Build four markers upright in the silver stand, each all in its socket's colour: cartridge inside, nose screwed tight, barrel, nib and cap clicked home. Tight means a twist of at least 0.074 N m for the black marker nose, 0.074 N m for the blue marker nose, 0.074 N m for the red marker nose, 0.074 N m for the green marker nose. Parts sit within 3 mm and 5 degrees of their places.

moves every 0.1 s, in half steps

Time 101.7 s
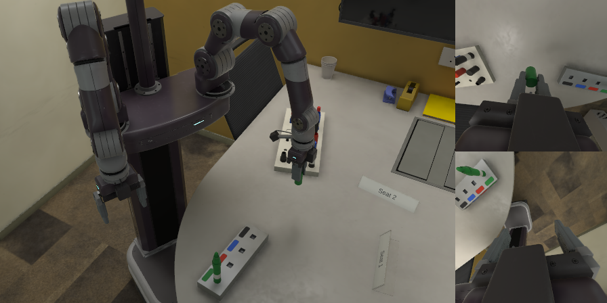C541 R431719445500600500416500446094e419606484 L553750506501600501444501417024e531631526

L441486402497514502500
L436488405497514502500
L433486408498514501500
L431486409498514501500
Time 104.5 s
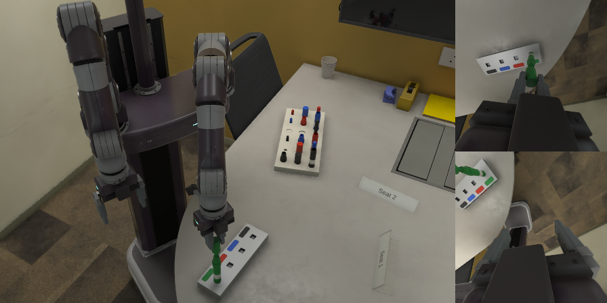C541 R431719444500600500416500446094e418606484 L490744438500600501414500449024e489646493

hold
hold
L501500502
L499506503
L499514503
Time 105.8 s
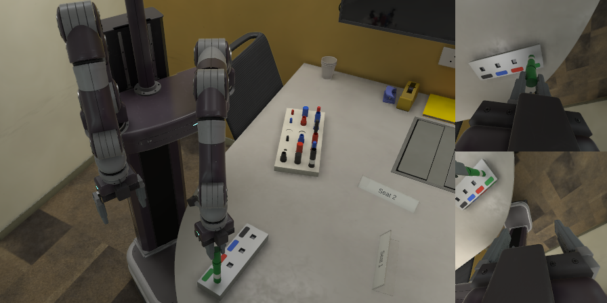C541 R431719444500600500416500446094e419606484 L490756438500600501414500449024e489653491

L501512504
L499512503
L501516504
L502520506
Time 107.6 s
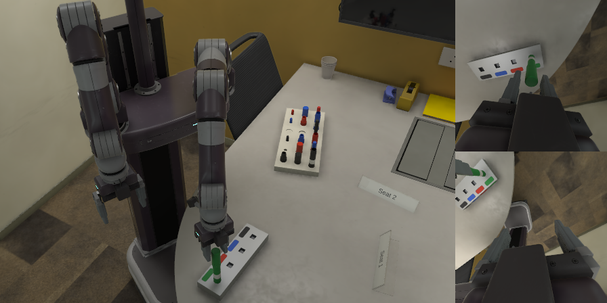C541 R431719444500600500416500446094e418606484 L490757438500600500414500449042e489654490

L502476503500494500500
L509458510500492500500
L523448520500490500500
L550458541500488500500
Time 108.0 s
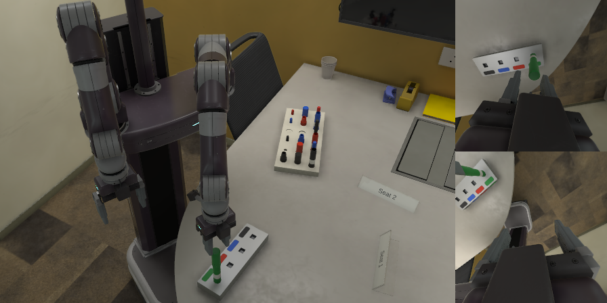C541 R431719444500600500416500446094e418606484 L492749440500600500417500445042e491647493

L573478562500488500500
L584496574502488499500
L584504578502488499500
L584508581502488499500
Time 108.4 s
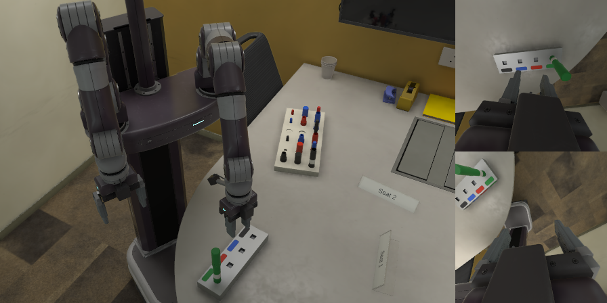C541 R431719444500600500416500446094e418606484 L508747453500600500422500438042e500638500

L580508583502488499500
L580510586502488499500
L578510587500488500500
L575508587500488500500
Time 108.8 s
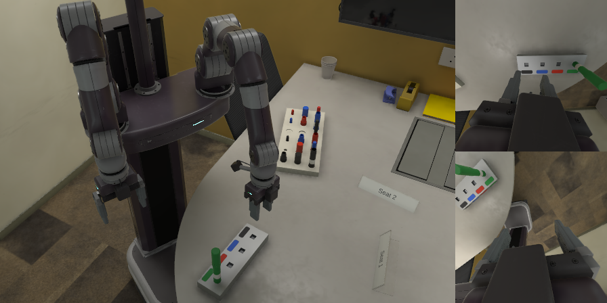C541 R431719444500600500416500446094e418606484 L524749471499600500428500431042e511634507

L575508590502488499500
L571510592502488499500
L570510593501490497500
L566510595501490497500
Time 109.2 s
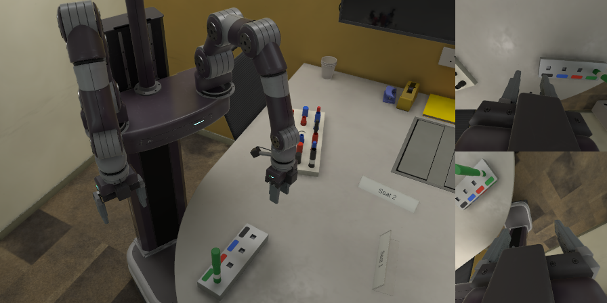C541 R431719445500600500416500446094e418606484 L539751489499600500434499425042e522632516

L566508598502488499500
L563508597502488499500
L561508598502488499500
L556510602502488499500
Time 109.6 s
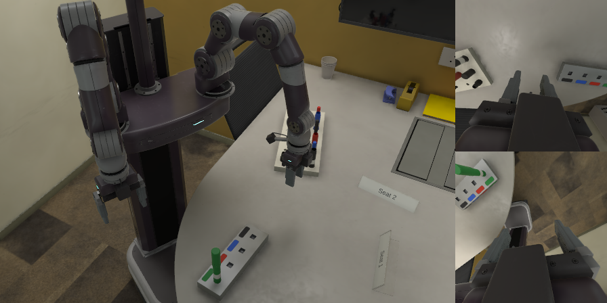C541 R431719445500600500416500446094e418606484 L553753509499600500440499420042e532632527

L555510603503488498500
L552508602503488498500
L552508605502488499500
L547508606502488499500
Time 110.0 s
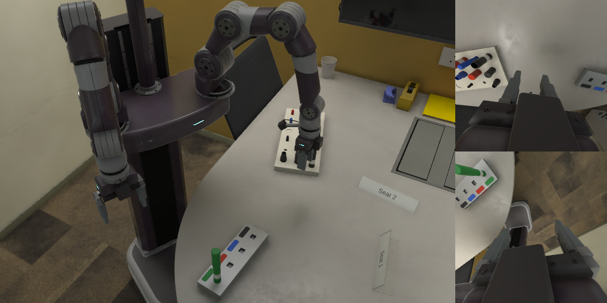C541 R431719445500600500416500446094e419606484 L564755530499600500448500415042e541633541

L545510607502488499500
L544510608502488499500
L540508610502488499500
L536508611503488498500
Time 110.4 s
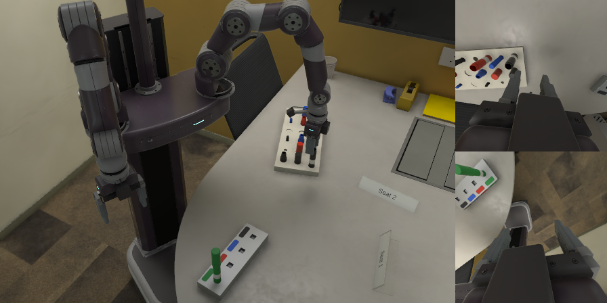C541 R431719445500600500416500446094e419606484 L573757552499600500455499410042e548635556

L534508612503490498500
L532510611502490499500
L529510608502488499500
L525512594502488499500
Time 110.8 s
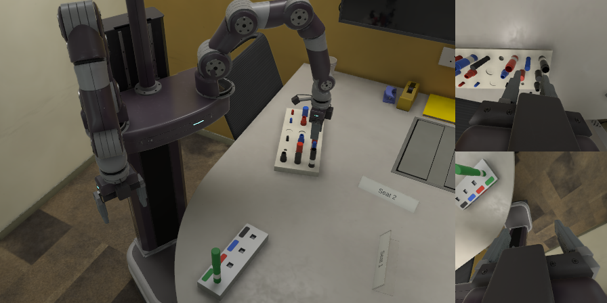C541 R431719445500600500416500446094e419606484 L580759574500600500463499407042e551639571

L517518575502488499500
L510520551503490498500
L505516528503494498500
L502508511502496499500
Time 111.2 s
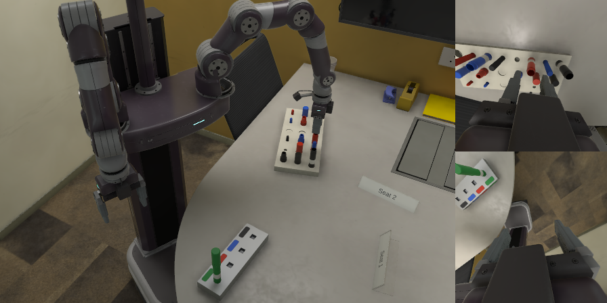C541 R432719445500600500416500446094e419606484 L583763585500600500469500405042e553643579

L499502503
hold
hold
hold
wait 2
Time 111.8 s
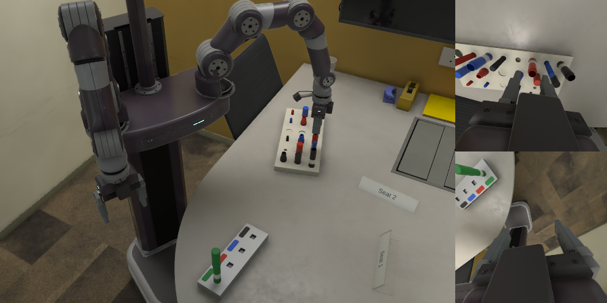C541 R431719445500600500416500446094e419606484 L583764586500600501470501405042e553644579

L496498498
hold
hold
hold
L496504498
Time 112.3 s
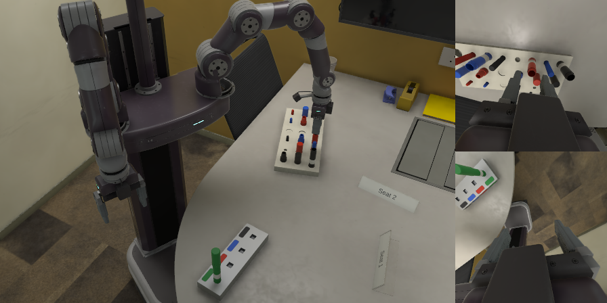C541 R431719445500600500416500446094e419606484 L583764586500600501470501405042e553644579

L495512496
L495522496498502501500
L496526498
L496524498
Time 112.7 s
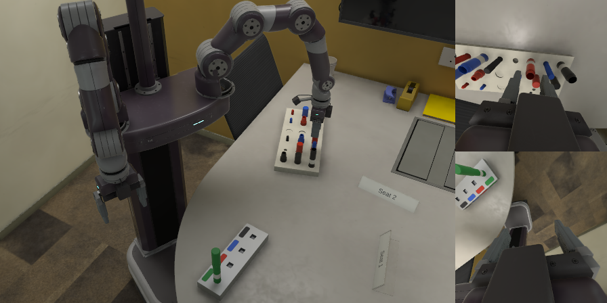C541 R431719445500600500416500446094e419606484 L582768585499600500469500405042e555648579

L497516499
hold
hold
L497498499499500498460
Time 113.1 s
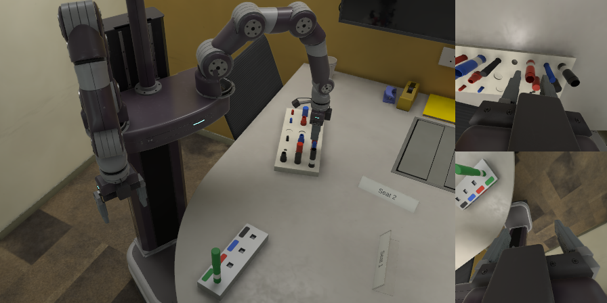C541 R432719445500600500416500446094e419606484 L582770585499600500469500405042e555649579

L497498499500500500460
L498498501500500500479
hold
hold
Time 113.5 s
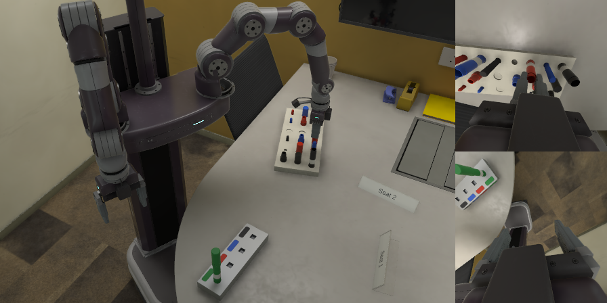C541 R431719445500600500416500446094e419606484 L582770585500600500469499405018e555650579

L497498499
hold
hold
L497488499
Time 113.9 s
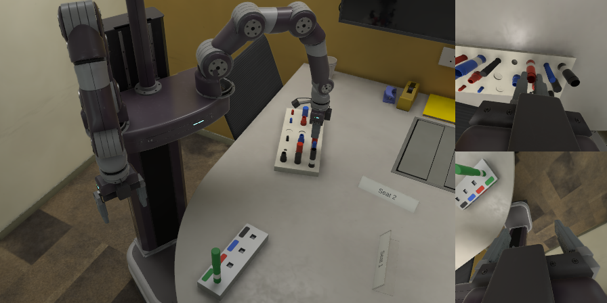C541 R431719445500600500416500446094e419606484 L582770585500600500469500405018e555649579

L497476499
L498462501
L497450499
L498432497
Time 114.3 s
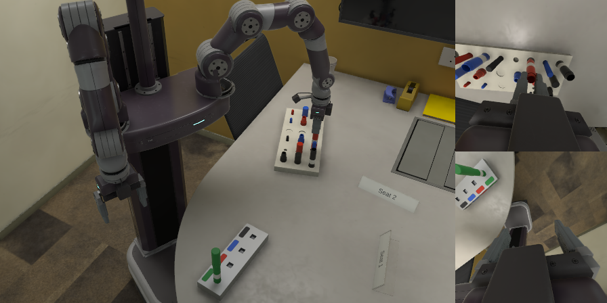C541 R432719445500600500416500446094e419606484 L582764585500600500469500405018e553643579

L498416489
L493404476500504500500
L489402459500510500500
L483420432500512500500
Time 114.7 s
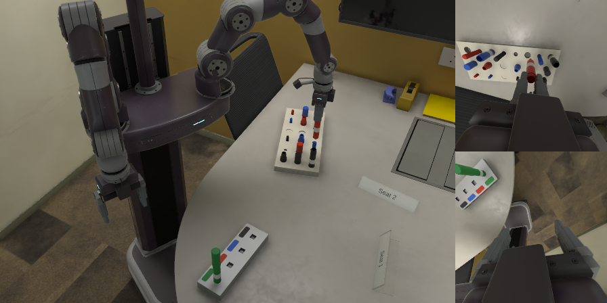C541 R431719445499600500416500446094e419606484 L581745580501600500466500406018e545629574

L476446407499514503500
L470474395499514503500
L468492389498514501500
L463502388497514499500
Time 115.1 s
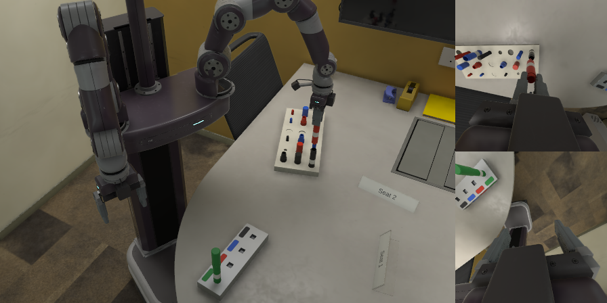C541 R431719445500600500416500446094e419606484 L576738559500600501457501409018e539622561

L458502388498516501500
L457500389498516501500
L453502391497514502500
L450502394496514501500
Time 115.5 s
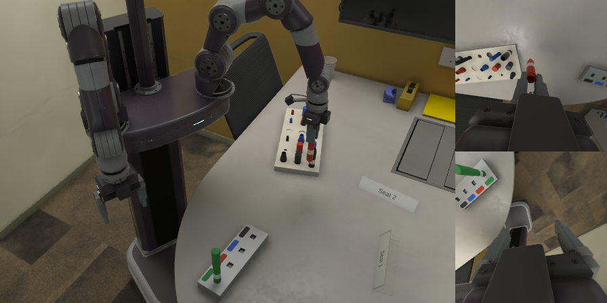C541 R431719445500600500416500446094e419606484 L567739537500600501448501415018e535621548

L447502393497514499500
L444500395498514501500
L442500397498514501500
L438502397498514501500
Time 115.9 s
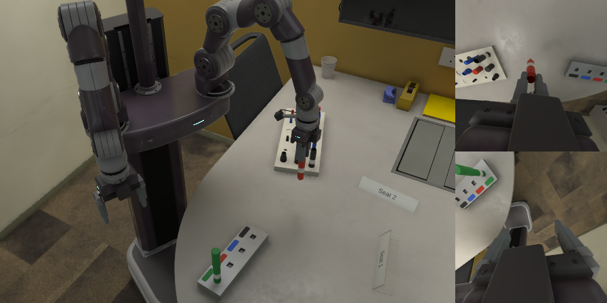C541 R431719445500600500416500446094e419606484 L556739515501600501440501420018e528621535

L435502399498514501500
L432502403497516502500
L431502404497516502500
L427502407498514501500
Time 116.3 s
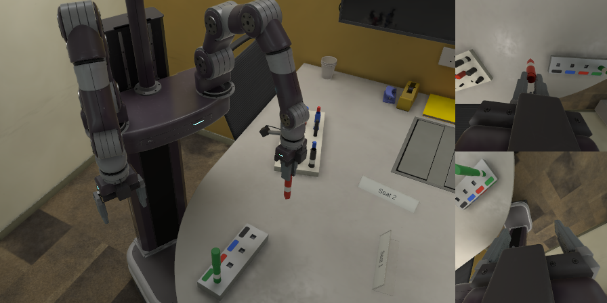C541 R431719445500600500416500446094e419606484 L543740495500600501432501427018e520623523

L426500408498514501500
L422500410498514501500
L420502414498514501500
L419502415498514501500
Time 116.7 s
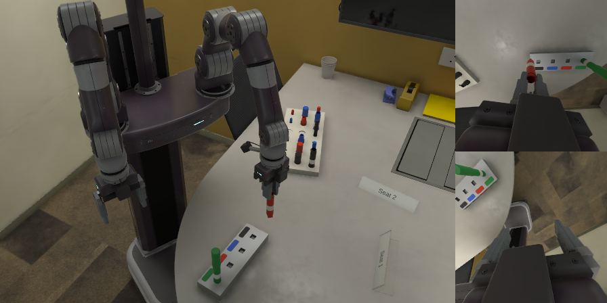C541 R431719445500600500416500446094e419606484 L528740476501600501425501434018e511627513

L417502416498514501500
L415502420498512501500
L415504424498510501500
L423508436
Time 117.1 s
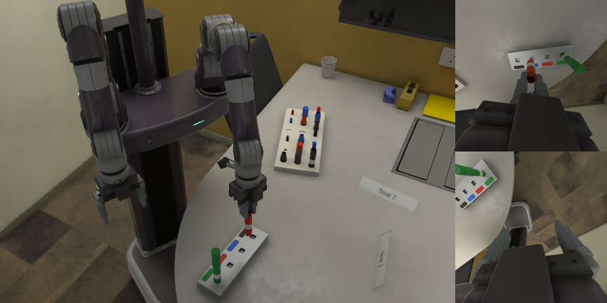C541 R431719444500600500416500446094e419606484 L510740459501600501419502441018e501632504

L437514449
L457518469497502502500
L477518484
hold
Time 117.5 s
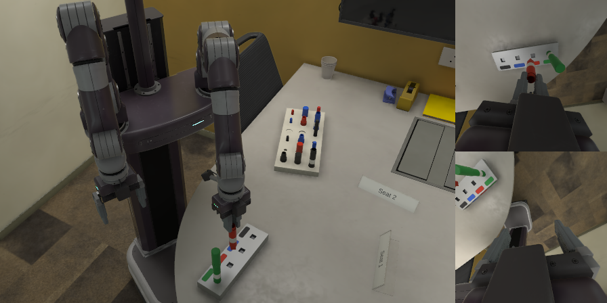C541 R431719444500600500416500446094e419606484 L501744451500600500419500442018e496637499

L498502501500500500500
hold
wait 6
L502498503
hold
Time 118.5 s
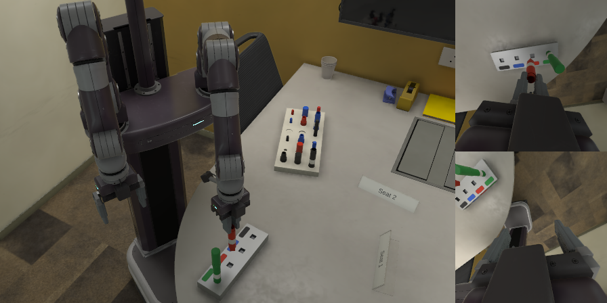C541 R431719444500600500416500446094e418606484 L501744451500600500419501442018e496637499

hold
hold
L499506503500504500500
L498516504500510500500
L498522504498522501500
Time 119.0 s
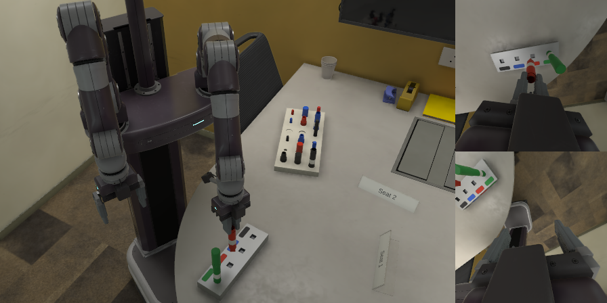C541 R431719444500600500416500446094e419606484 L501746451500600501417501445018e496639498

L497524502498532501500
L497526502499536503500
L496526505501536502500
L498526504498536501500
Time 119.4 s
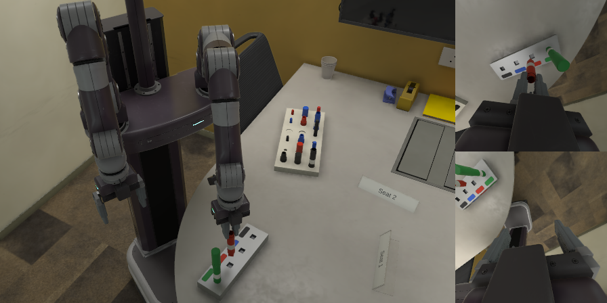C541 R431719444500600500416500446094e418606484 L500752451499600501406499467018e496642497

L497526502498538501500
L498526504498538501500
L498526504500534500500
L499524503500524500500
